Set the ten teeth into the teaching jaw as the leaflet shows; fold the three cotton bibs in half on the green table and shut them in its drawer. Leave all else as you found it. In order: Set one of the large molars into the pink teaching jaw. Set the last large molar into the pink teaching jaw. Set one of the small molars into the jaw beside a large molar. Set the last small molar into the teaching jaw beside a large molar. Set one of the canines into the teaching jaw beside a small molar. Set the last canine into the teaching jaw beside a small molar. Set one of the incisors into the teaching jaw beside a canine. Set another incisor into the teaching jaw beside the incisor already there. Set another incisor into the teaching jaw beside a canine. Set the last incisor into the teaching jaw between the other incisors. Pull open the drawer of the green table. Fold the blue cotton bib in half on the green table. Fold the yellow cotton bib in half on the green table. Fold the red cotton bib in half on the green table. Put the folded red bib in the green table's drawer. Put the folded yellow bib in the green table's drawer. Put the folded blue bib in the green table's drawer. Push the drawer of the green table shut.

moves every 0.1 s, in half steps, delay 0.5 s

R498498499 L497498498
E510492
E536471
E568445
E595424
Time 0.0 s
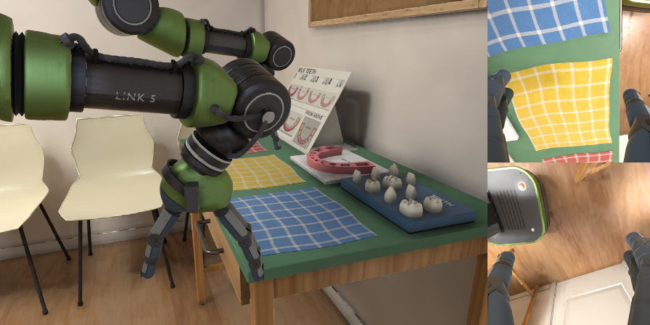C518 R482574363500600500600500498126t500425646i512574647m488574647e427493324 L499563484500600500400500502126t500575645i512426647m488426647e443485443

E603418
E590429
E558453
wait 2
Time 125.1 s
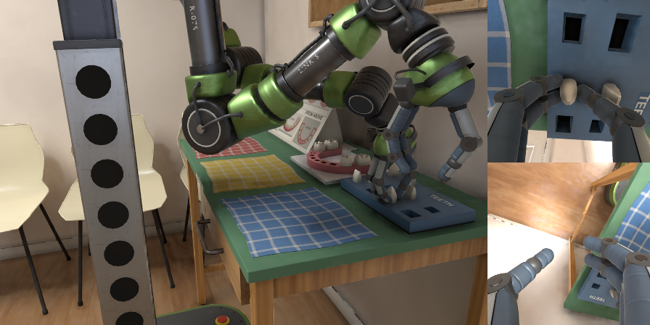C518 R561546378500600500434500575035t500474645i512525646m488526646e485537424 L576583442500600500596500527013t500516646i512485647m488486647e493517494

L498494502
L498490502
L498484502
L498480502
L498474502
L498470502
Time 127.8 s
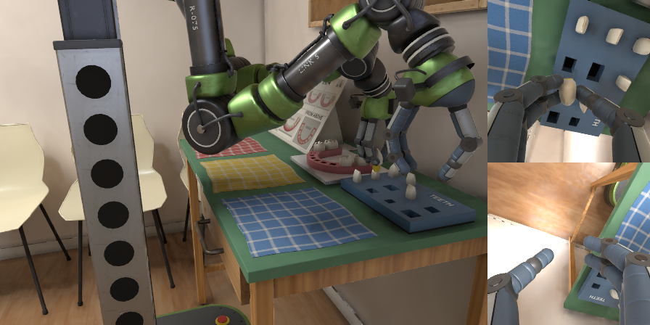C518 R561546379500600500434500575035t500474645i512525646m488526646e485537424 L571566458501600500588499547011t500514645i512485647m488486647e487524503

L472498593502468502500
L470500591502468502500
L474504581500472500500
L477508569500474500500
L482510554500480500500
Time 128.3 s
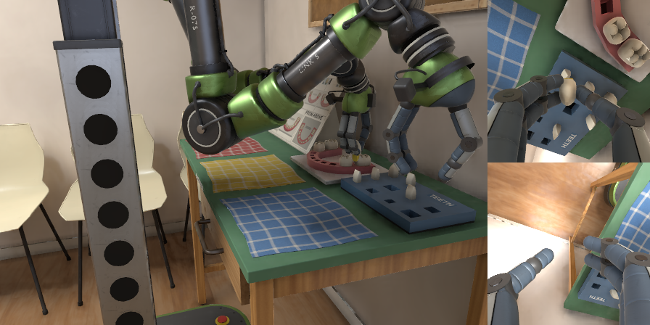C518 R561546378500600500434500575035t500474645i512525646m488526646e485537424 L565566479501600500574499567011t500514645i512486647m488486647e480530512

L488510539502484500500
L492506523
hold
hold
hold
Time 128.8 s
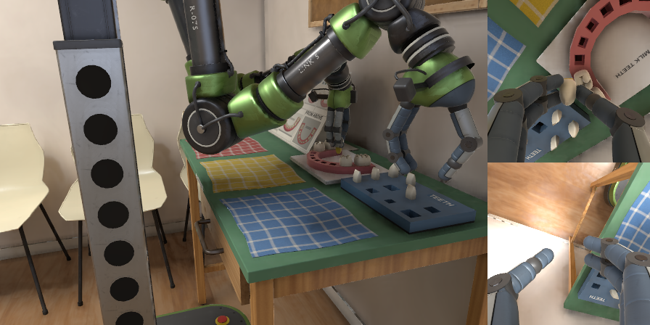C518 R561546379500600500434500575035t500474645i512525646m488526646e485537424 L559567497501600500557500582011t500514645i512486647m488486647e474533520

L498502500
L498504502500502500500
L496510501
L496512501498504500500
L496514501498504500500
L498514502498504500500
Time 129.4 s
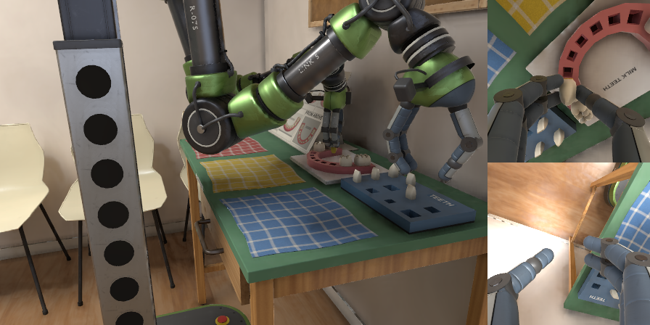C518 R561546378500600500434500575035t500474645i512525646m488526646e485537424 L558568503500600501551499586011t500514645i512486647m488486647e473534522

L498514502500504500500
L498510502
L498506502500502500500i500514494m500514494
hold
hold
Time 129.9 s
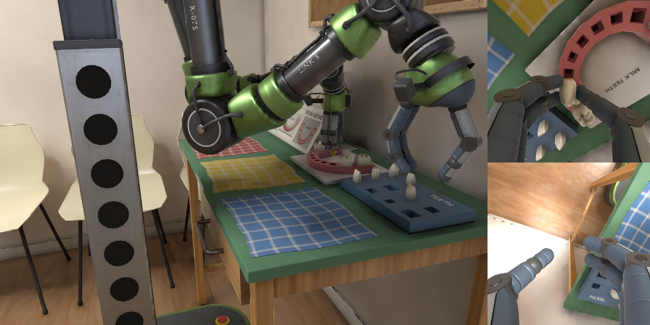C518 R561546378500600500434500575035t500474645i512525646m488526646e485537424 L558570503500600500552500585011t500514645i512486647m488486647e472534522

hold
L498500500
L498502500
L498506500
L498510502
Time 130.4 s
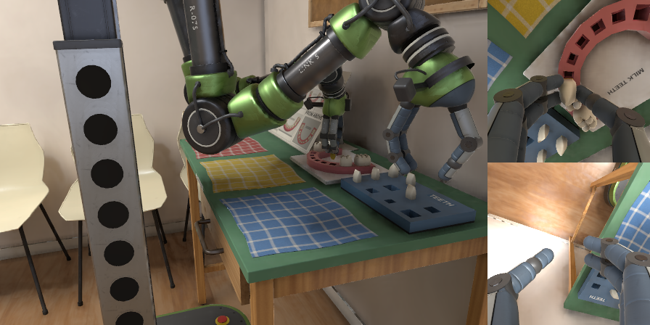C518 R561546378500600500434500575035t500474645i512525646m488526646e485537424 L558572503500600500554500584011t500514645i512486646m488487647e471534523

L498514502
L498518502
L498520502
L498520502
L498516502
L498514502
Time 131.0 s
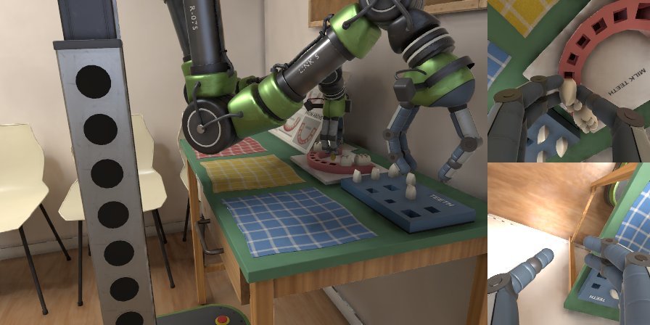C518 R561546378500600500434500575035t500474645i512525646m488526646e485537424 L558573502500600500554500584011t500515645i512486646m488487647e471534523

L498510502
L498508500
hold
hold
L498498502
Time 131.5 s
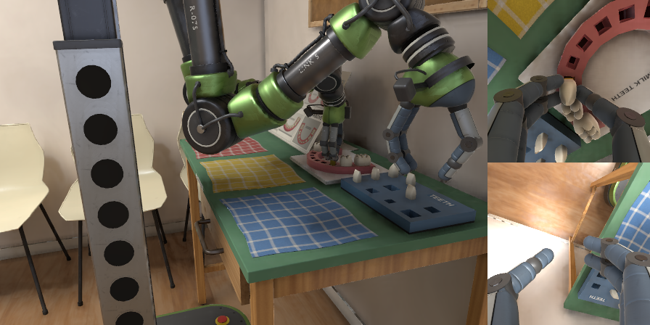C518 R561546378500600500434500575035t500474645i512525646m488526646e485537424 L558578503500600500554500584011t500515645i512486646m488487647e470535523

hold
hold
L498502502
L498504502
L498508502
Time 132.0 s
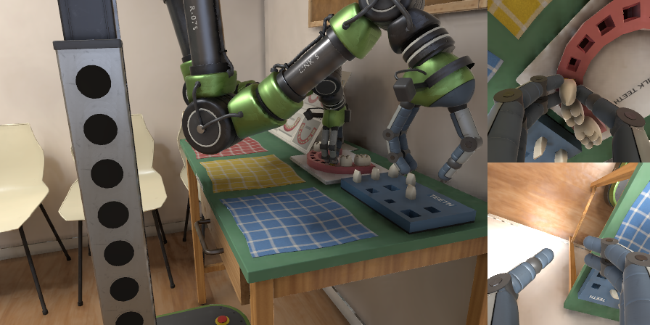C518 R561546378500600500434500575035t500474645i512525646m488526646e485537424 L558580503500600500554500584011t500515645i512486646m488487647e470535523

L498508502
L498508502
L498506502
L498506502
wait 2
L498502502
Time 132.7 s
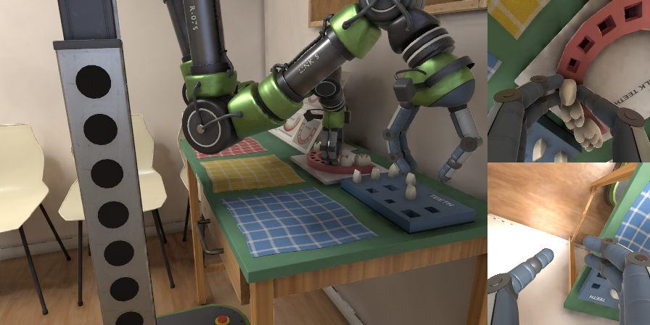C518 R561546378500600500434500575035t500474645i512525646m488526646e485537424 L558581503500600500554500584011t500515645i512486646m488487647e470535523

L498498502
R498498502
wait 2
Lt500490496i500510496m500510496
Lt500496499i500504499m500504499
Lt500501500i500499500m500499500
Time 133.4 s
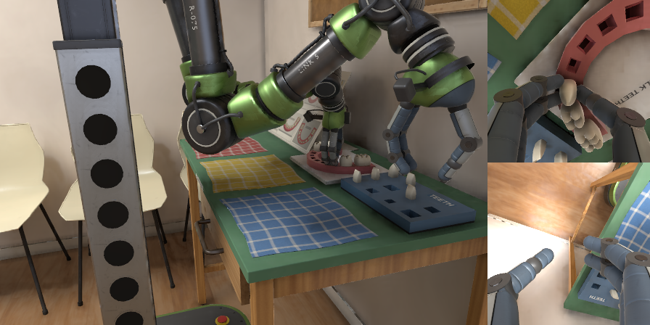C518 R561546378500600500434500575035t500474645i512525646m488526646e485537424 L558581503500600500554500584011t500515645i512486646m488487646e470535523

Lt500502500i500498500m500498500
Lt500503500i500497500m500497500
Lt500504500i500496500m500496500
Lt500506500i500494500m500493500
hold
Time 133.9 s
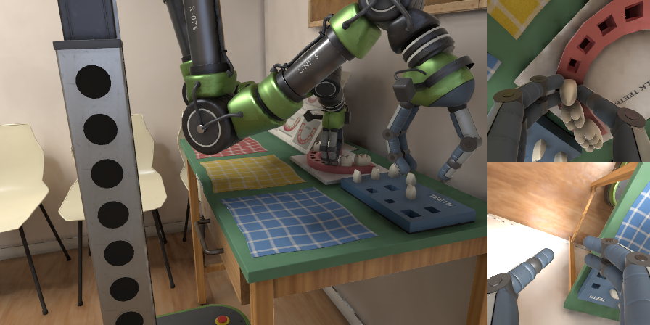C518 R561546379500600500434500575035t500474645i512525646m488526646e485537424 L558581503500600500554500584012t500516645i512486646m488486647e470535523

Lt500503500
hold
hold
hold
L498486500
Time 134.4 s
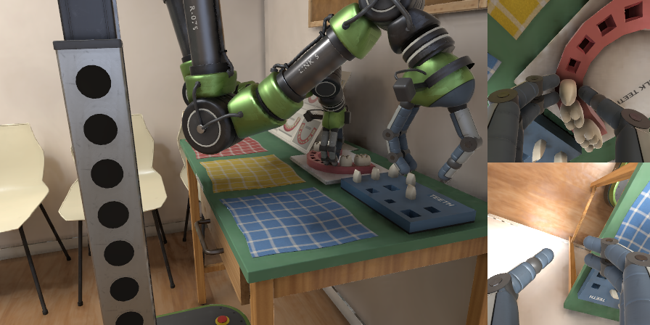C518 R561546379500600500434500575035t500474645i512525646m488526646e485537424 L558581503500600500554500584024t500521645i512480646m488481647e470535523

L498472500
L498454502
L495440505
L486432524
L477432543
L471446558
L469462560
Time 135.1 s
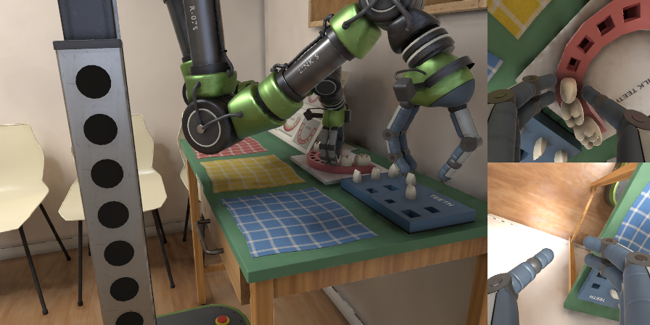C518 R561546379500600500434500575035t500474645i512525646m488526646e485537424 L558579503500600500554500584028t500523645i512478646m488478647e470535523

L472478552
L478486539
L487492522
hold
hold
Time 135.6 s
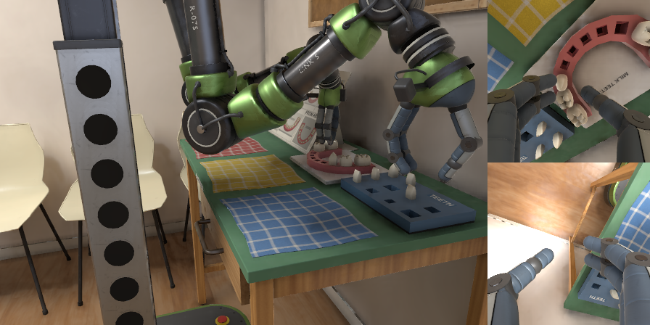C518 R561546378500600500434500575035t500474645i512525646m488526646e485537424 L555566508500600500554500584028t500523645i512478646m488478647e468535525

hold
R500500512500498500500t500501500i500499500m500499500 L495498509
R504502525500494500500t500505499i500496499m500496499 L491498519
R511506544500490500500t500501500i500498500m500499500 L485498530
R515508559500488498500t500506499i500495499m500495499 L482498540
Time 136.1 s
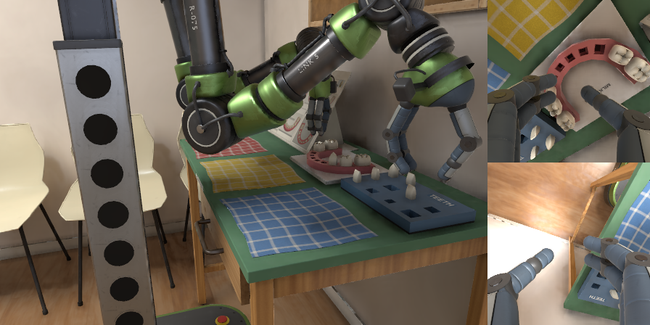C518 R561546379500600500434500575035t500474645i512525646m488526646e485537424 L551562516500600500554500584028t500523645i512478646m488478647e464536527

R521510576500484498500t500498501i500501501m500501501 L476496553
R525512587500480498500 L472496563
R528514595500478500500t500497501 L470496566
R529516600502478500500 L469496568
R529516600502478500500 L469496568
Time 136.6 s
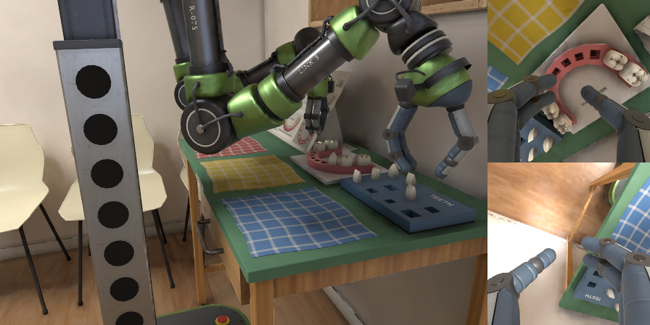C518 R563547382499600500431500573030t500476645i512523646m488524646e484537425 L550562519500600500554500584028t500523645i512478646m488478647e463536528

R530514598502476500500 L467494568
R530514598502476498500 L470494566
R528516597502474498500 L469496568
R528518597502472498500 L469496568
R528518597500468500500 L467496568
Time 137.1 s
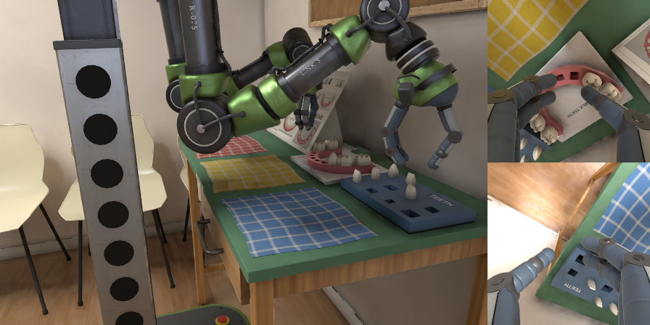C518 R569550403500600499421500561032t500475645i512524647m488524647e481537426 L544562533500600499554500584028t500523645i512478646m488478647e456537531

R528520597500466500500 L470494566
R526522597502466498500 L470496566
R526522595502464498500 L470496566
R526522595502464498500 L467496568502502500500
R526522597502464500500 L468496566
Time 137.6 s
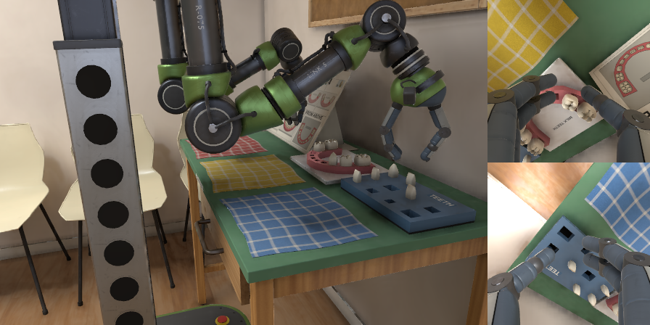C518 R576554425500600500410500544032t500475645i512524647m488524647e483537426 L537561548500600499554500584028t500523645i512478646m488478647e448537532

R526522597502464500500 L470496566
R526520597502464500500 L470494566
R528522595502464498500 L469496568
R526524595502464498500 L469496568
R524526593502464498500 L470496566
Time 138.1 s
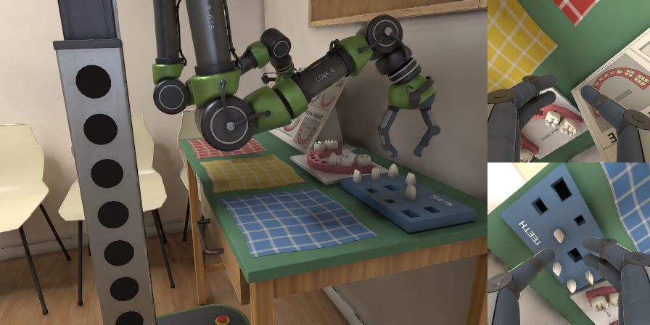C518 R582559446500600499402500518032t500475645i512524647m488524647e488537428 L531560563500600500555500584028t500523645i512478646m488478647e444537531

R518528582502468498500 L473494559
R514530567500474498500 L476496549
R509528550502482500500 L480496537
R505522535502488500500 L486496528
R501512520
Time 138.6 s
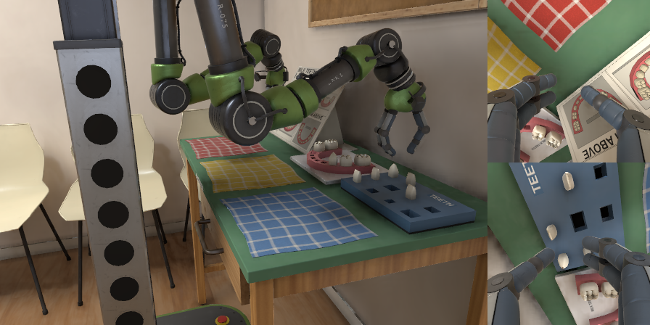C518 R589565468500600500400500490032t500475645i512524647m488524647e495536432 L525559578500600500555500584028t500523645i512478646m488478647e443537529

R499504508500496498500 L495498505
hold
hold
hold
hold
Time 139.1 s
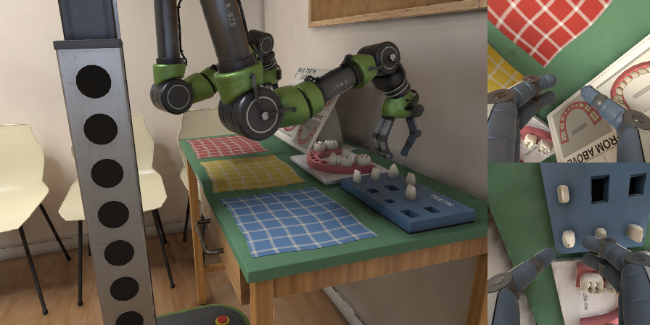C518 R592571481500600500403500474032t500475645i512524647m488524647e500535437 L520559588500600500555500584028t500523645i512478646m488478647e445537529

hold
R500500498 L500500498
R501500496 L501500496
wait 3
R498502500
R498506500
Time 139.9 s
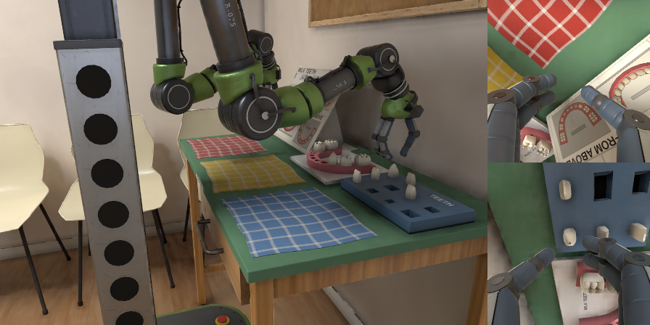C518 R592571481501600500404501473032t500475645i512524647m488524647e500535437 L520559588500600500555500584028t500523645i512478646m488478647e445537529

R498514500
R498518498
R498524498
R498528498
R496532497
R498530500
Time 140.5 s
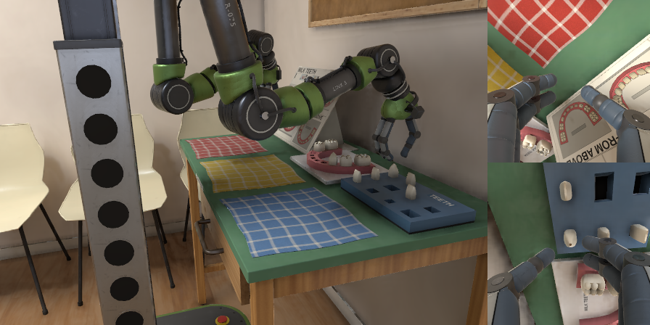C518 R592572481501600500404501473032t500475645i512524647m488524647e500535437 L520559588500600500555500584028t500523645i512478646m488478647e445537529

R498528500500500502500
R498524500
R498518500
R498512498
R498506500
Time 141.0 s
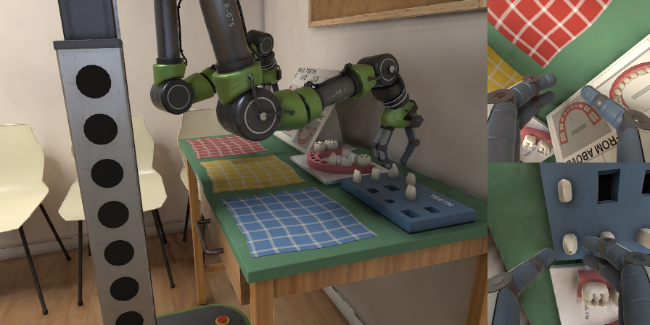C518 R592577481500600500404500473032t500475645i512524647m488524647e499535436 L520559588500600500555500584028t500523645i512478646m488478647e445537529

hold
R498500500
hold
hold
Rt500505500i500494500m500495500
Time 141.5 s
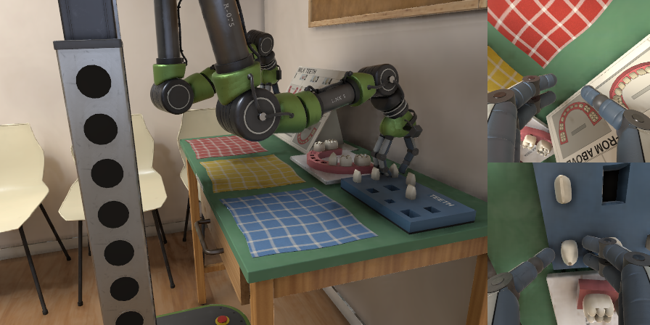C518 R592583481499600500404499473032t500475645i512524647m488524647e499535436 L520559588500600500555500584028t500523645i512478646m488478647e445537529

hold
Rt500505500m500495500
Rt500505500i500494500m500495500
Rt500505500i500494500m500495500
Rt500505500i500494500m500495500
Rt500505500i500494500m500495500
Rt500499500i500499499m500495500
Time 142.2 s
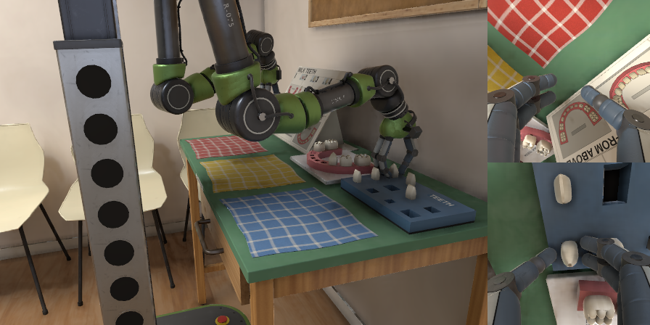C518 R592583481500600500404500473026t500478645i512520647m488521647e499535436 L520559588500600500555500584028t500523645i512478646m488478647e445537529

Rt500504499i500496498m500497499
Rt500510496i500491496m500493497
Rt500517493i500487495m500490495
Rt500517492i500487495m500489495
Ri500487495m500488495
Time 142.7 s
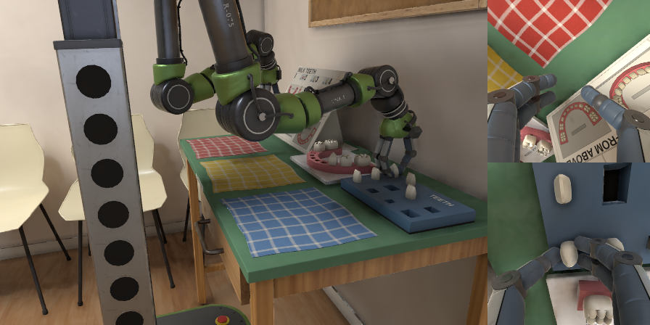C518 R592583481500600500404500473014t500484646i512514648m488516647e499535436 L520559588500600500555500584028t500523645i512478646m488478647e445537529

Ri500486495
Rt500515494
hold
hold
R498494498
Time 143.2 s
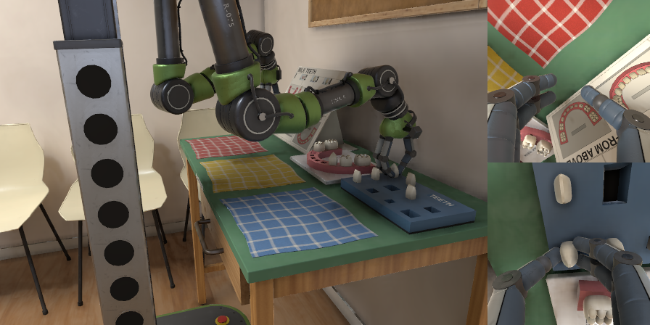C518 R592583481500600500404500473011t500485645i512513647m488514646e499535436 L520559588500600500555500584028t500523645i512478646m488478647e445537529

R498490498
R498484498
R500480500
R500474500
R498472500
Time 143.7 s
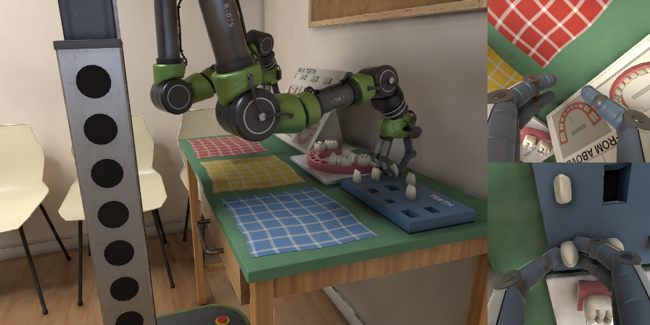C518 R592583481500600500404499473011t500485645i512513647m488514646e499535436 L520559588500600500555500584028t500523645i512478646m488478647e445537529

R498472500
R498476500
R498480498
R498486498
hold
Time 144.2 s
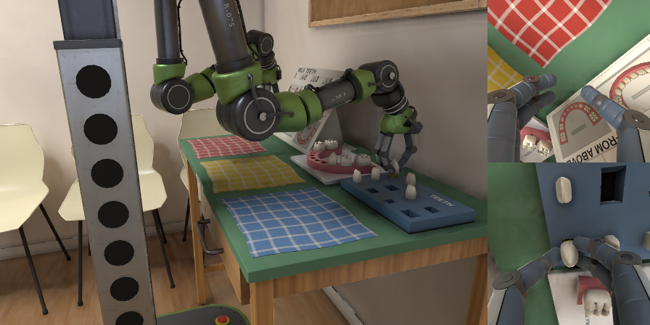C518 R592580481500600500404500473011t500485645i512513647m488514646e499535436 L520559588500600500555500584028t500523645i512478646m488478647e445537529

hold
hold
R498486502500502500500
R495474505500504500500
R489460517500508500500
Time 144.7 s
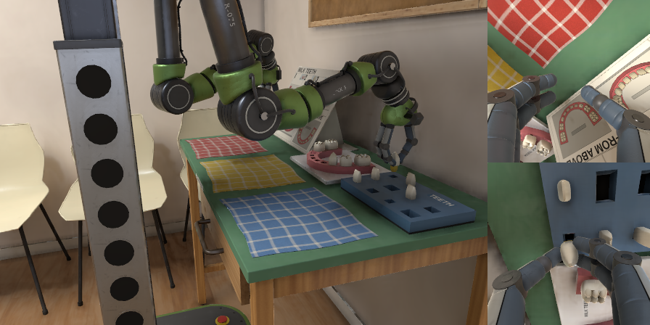C518 R592575481500600500404500473011t500485645i512513647m488514646e500535436 L520559588500600500555500584028t500523645i512478646m488478647e445537529

R480458527500512500500
R463464545500520500500
R447478559500526500500
R435488571500532500500
R432496573500532500500
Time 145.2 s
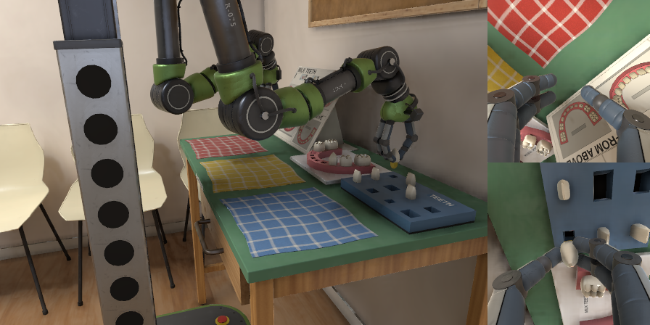C518 R592573481500600500403500474011t500485645i512513647m488514646e500535437 L520559588500600500555500584028t500523645i512478646m488478647e445537529

R430496574500532500500
R430498572500532500500
R430498574500532500500
R430498572500534500500
R430496572502532500500
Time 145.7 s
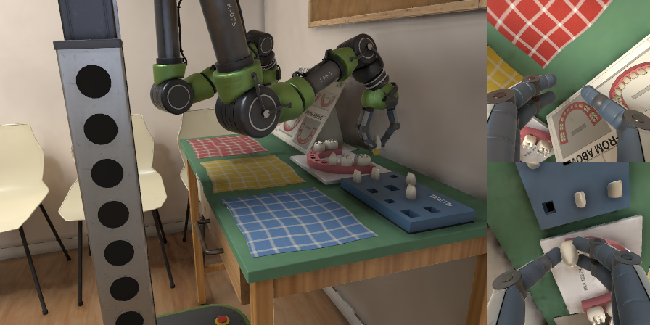C518 R582567493500600500400500492011t500485645i512513647m488514646e499535440 L520559588500600500555500584028t500523645i512478646m488478647e445537529

R430496572502532500500
R432498573500532502500
R434498573500532502500
R443502568500530502500
R455504560500526500500
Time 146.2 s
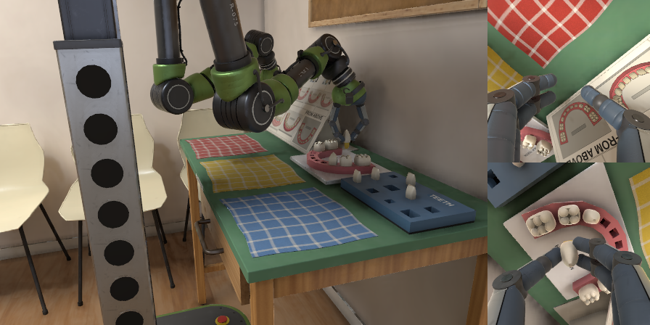C518 R567566510500600500401500517011t500485645i512513647m488514646e497534446 L520559588500600500555500584028t500523645i512478646m488478647e445537529

R472506548500520500500
R482506536500514500500
R491504519
hold
R498500500
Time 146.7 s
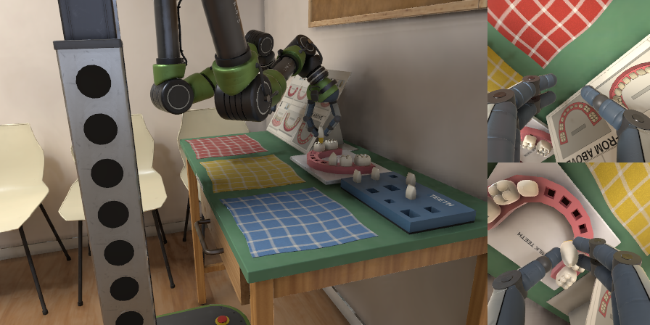C518 R553566526500600500408500540011t500485645i512513647m488514646e497531457 L520559588500600500555500584028t500523645i512478646m488478647e445537529

R498500498502500500500
hold
hold
R500502498500502500500
R500504498500504500500
